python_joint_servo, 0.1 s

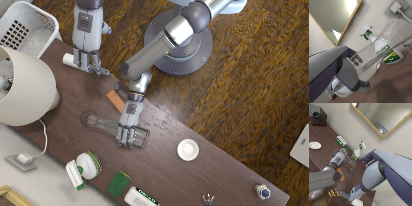R joints -21 17 95 -42 45 39, 557 -200 1095, 0 0 -100, 100 0 0, 106, tips 16 -12 136, 28 115 137, 5 116 138, -18 116 134. L joints -30 86 43 54 -49 -64, 783 -85 813, 71 13 -69, -69 -1 -72, 66, tips 18 -10 136, 26 -93 138, 5 -92 138, -16 -95 134. Camera 739 7 1715, -13 -3 -99, -29 96 1
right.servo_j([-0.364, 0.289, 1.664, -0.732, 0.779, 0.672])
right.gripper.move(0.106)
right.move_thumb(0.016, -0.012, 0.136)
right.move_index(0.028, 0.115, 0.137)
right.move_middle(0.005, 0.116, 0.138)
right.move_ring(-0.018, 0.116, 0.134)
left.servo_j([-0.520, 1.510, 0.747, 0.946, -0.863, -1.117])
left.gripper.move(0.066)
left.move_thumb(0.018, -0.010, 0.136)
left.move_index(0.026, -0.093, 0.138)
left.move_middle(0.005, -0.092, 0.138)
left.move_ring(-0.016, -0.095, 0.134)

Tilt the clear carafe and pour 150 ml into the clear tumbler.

left.servo_j([-0.523, 1.500, 0.755, 0.954, -0.862, -1.128])
left.gripper.move(0.051)
left.move_thumb(0.019, -0.046, 0.130)
left.move_index(0.025, -0.075, 0.137)
left.move_middle(0.005, -0.079, 0.136)
left.move_ring(-0.016, -0.090, 0.134)
